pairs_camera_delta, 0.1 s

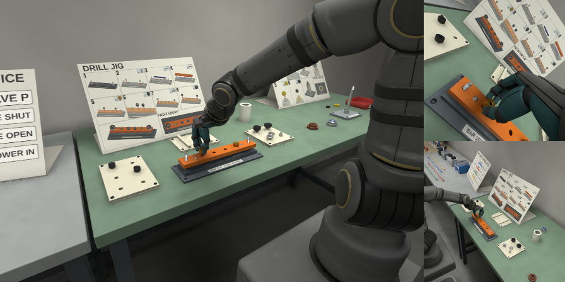R -28 22 645, -1 90 44, -52 -38 77, 12, tips 13 27 104, 20 52 105, 5 53 105. Base. Camera 369, 0 -90 -44

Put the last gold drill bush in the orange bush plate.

position x=+0 y=+4 z=+2 grip=-12 thumb thumb_x=+1 thumb_y=+6 thumb_z=-2 index index_x=+0 index_y=-3 index_z=-1 middle middle_x=+0 middle_y=-3 middle_z=-1 | base forward=+0 left=+0 turn_left=+0.0
